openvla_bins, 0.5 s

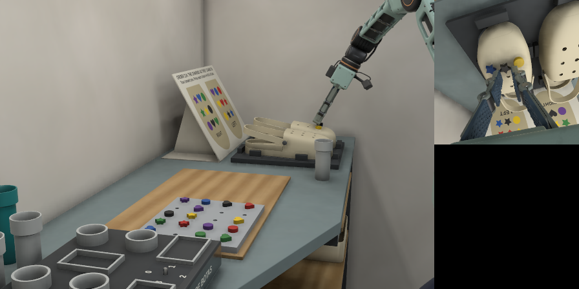R 334 -90 1740, -44 84 32, -28 21 -94, 20. Base. Camera 401, 0 -98 -21

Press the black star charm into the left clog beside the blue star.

128 128 128 128 128 128 56 128 128 128
